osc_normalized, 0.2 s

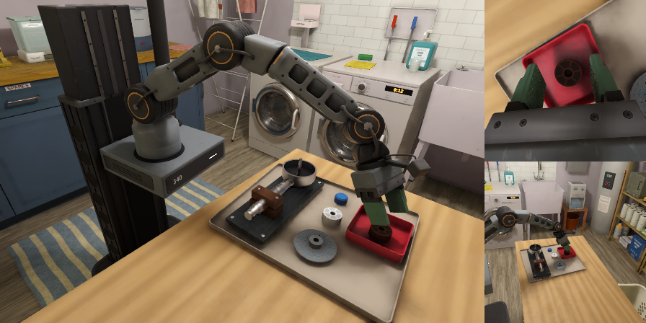R 730 18 78, 52 -22 -83, -39 -92 -1, 58. Base. Camera 709 -529 468, -46 73 -52, 84 54 2

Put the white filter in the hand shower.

[-0.154, -0.004, 0.153, -0.011, 0.009, 0.042, -0.33, 0.000, 0.000, 0.000]
